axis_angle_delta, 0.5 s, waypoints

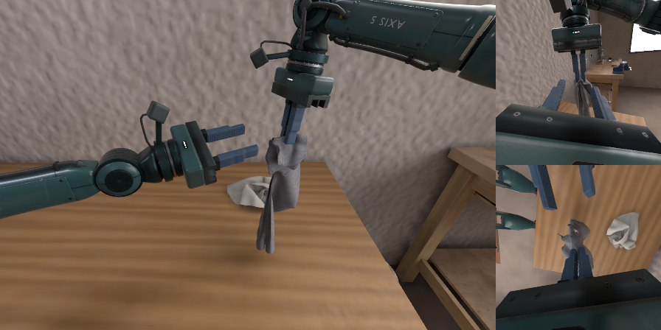R 519 -80 1138, -5 14 -99, 90 43 1, 5. L 484 6 1145, 41 -91 6, -85 -41 -33, 49. Base. Head 0 31. Camera 119 0 1315, 85 0 -52, 0 -100 0

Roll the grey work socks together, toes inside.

right position: 0.0 0.0 0.0; rotation: -0.61 -0.54 0.57 0.7; gripper: 0.0
left position: -0.3 0.0 -1.2; rotation: -0.25 0.97 -0.06 18.5
base: 0.0 0.0 0.0
head: 0.0 0.1
